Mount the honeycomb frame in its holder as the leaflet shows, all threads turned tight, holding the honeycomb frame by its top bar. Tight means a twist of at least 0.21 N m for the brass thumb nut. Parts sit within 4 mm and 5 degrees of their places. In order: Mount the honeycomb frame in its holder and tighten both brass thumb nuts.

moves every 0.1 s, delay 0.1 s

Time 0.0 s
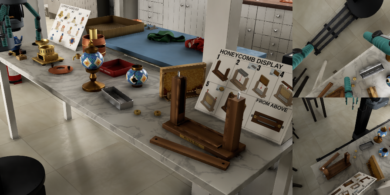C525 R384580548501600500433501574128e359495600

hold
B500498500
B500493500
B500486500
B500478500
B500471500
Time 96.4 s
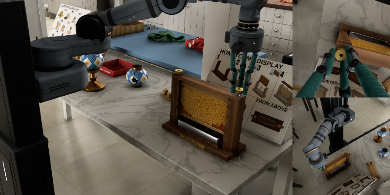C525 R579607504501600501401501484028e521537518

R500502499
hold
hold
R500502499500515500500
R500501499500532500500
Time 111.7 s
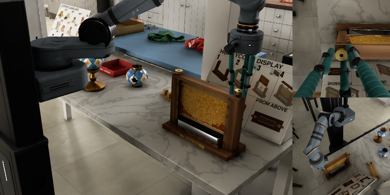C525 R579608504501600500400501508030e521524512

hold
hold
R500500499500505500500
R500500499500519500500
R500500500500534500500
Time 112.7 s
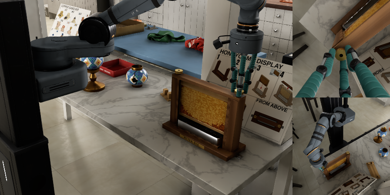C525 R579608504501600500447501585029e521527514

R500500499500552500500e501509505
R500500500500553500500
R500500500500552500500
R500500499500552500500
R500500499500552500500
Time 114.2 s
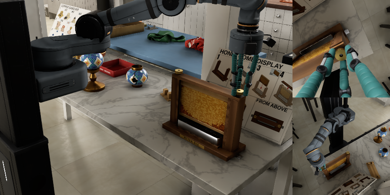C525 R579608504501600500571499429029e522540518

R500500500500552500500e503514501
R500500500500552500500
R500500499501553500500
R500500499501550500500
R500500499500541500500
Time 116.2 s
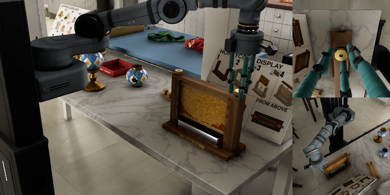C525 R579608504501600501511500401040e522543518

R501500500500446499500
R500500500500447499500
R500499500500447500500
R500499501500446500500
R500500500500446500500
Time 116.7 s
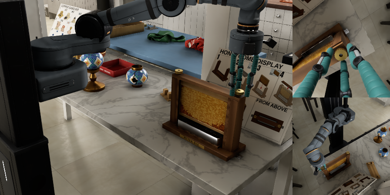C525 R579608504501600500590500456040e522537518

R500500500500447500500
R500500500500447499500
R500500500500447499500e497494500
R500500500500446500500
R500499500500446500500
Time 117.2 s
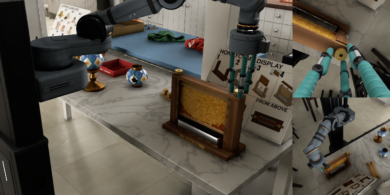C525 R579608504501600500586499552040e521533517

R500500499500447500500
R500500499500447500500
R500500500500446500500
R500500501500446500500
R500500500500446500500
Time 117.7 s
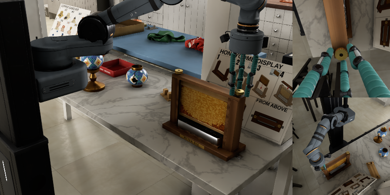C525 R579608504501600500503500600040e521528515

R500500500500447500500
R500500500500447500500
R500499500500447500500
R500500500500447500500
R500500500500447500500
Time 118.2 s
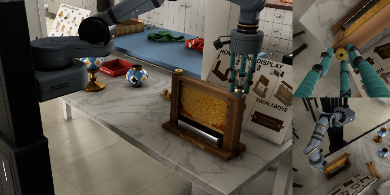C525 R579608504501600500418501557040e521525512

R500500500500458500500
R500500500500474500500
R500500500500488500500
hold
hold
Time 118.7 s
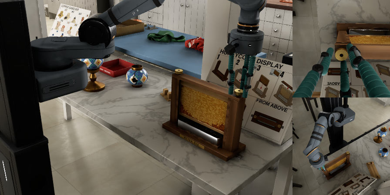C525 R579608504501600501400501506040e521525511

R500500500500500500478
hold
hold
hold
hold
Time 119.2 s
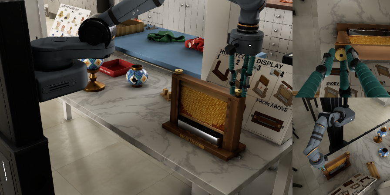C525 R579608504501600501400501506029e521525511

hold
R500500500500501500500
R500500500500513500500
R500500500500527500500
R500500500500540500500
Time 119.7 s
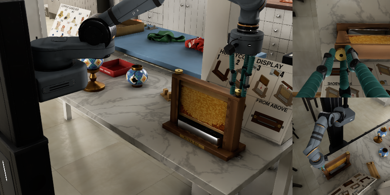C525 R579608504501600501402501519028e521525512

R500500500500548500500e500506507
R500500500500551500500
R500500500500552500500
R500500500500552500500
R500500499500552500500
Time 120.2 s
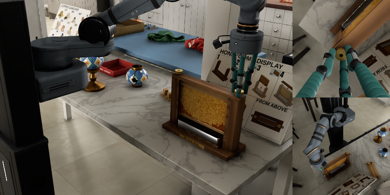C525 R579608504501600500454500589028e521528515

R500500500500553500500
R500500500500553500500
R500500500501552500500
R500500500501552500500
R500500500500553500500
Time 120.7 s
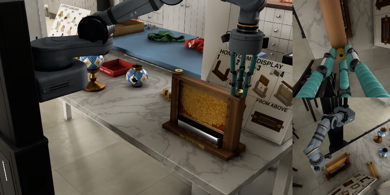C525 R579608504501600500547499588028e521531516

R500500500500553500500
R500500500500552500500e502510503
R500500499500552500500
R500500499500552500500
R500500499501552500500
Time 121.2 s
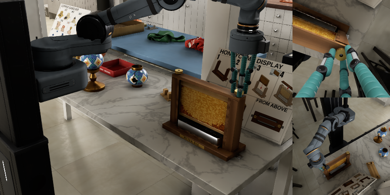C525 R579608504501600500599499510028e521535518

R500500500501552500500
R500500500500552500500e502512502
R500500500500553500500
R500500500500553500500
R500500499500552500500
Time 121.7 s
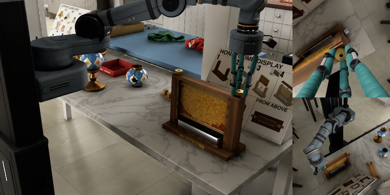C525 R579608504501600500564500423028e522541518

R500500499500552500500
R500500499500552500500
R500500499500552500500
R500500499500546500500e501513500
R500500499500536500500
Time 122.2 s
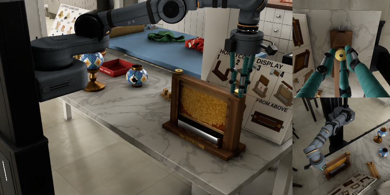C525 R579608504501600500474500403028e522546519

R500500499500522500500
hold
hold
R500500499500500500511
hold
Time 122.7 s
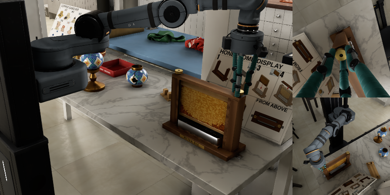C525 R579608504501600500449500414028e523548519

R500500500
hold
R500500502500498500500
R500500501500487500500
R500500500500472500500
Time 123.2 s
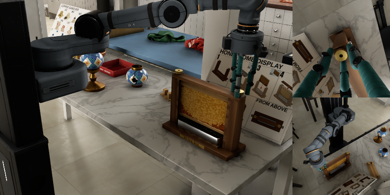C525 R579608504501600500452500412039e523547519

R500500500500459500500
R500500500500451500500
R500500500500447500500
R500500500500447500500
R500500500500447500500e498492500
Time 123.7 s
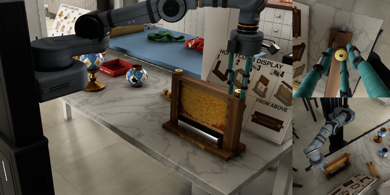C525 R579609504501600500533500405039e522541518

R500499500500447499500
R500500500500446500500
R500500500500446500500
R501500500500447500500
R500499500500447500500
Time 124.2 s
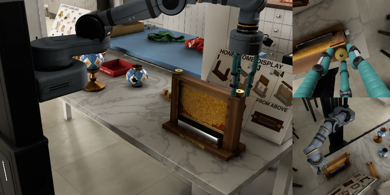C525 R579609504501600500597499476039e521536518

R500499500500447500500
R500500500500447500500
R500500500500446500500e500494498
R500500500500446500500
R500500500500447500500
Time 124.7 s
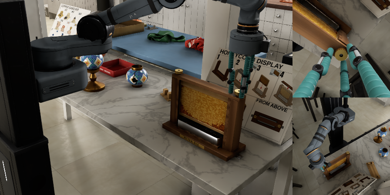C525 R579608504501600500573499569039e521531517

R500500500500447500500
R500500500500447500500
R500500500500446500500
R500499500500446500500
R499500500500447501500
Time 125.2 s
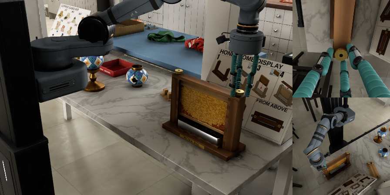C525 R579608504502600500482500598039e521527515

R500500500500447500500
R500500500500447500500
R500500500500447500500
R500500500500447500500
R500500500500459500500
